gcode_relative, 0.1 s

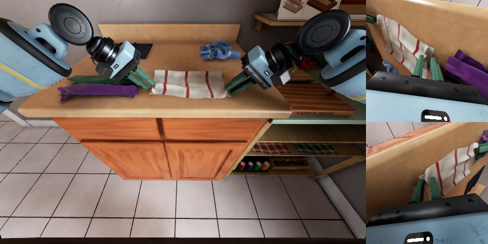R 589 -160 925, 25 56 -79, 1 81 58, 17. L 614 122 928, 20 -58 -79, 7 81 -58, 18. Base. Head 0 49. Camera 236 0 1156, 66 0 -75, 0 -100 0

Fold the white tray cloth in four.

T1 G91 G1 X1.1 Y-5.1 Z4.8 A-1.5 B0.0 C0.5 S22.4
T2 G91 G1 X0.2 Y3.9 Z5.7 A1.3 B0.6 C-0.1 S21.8
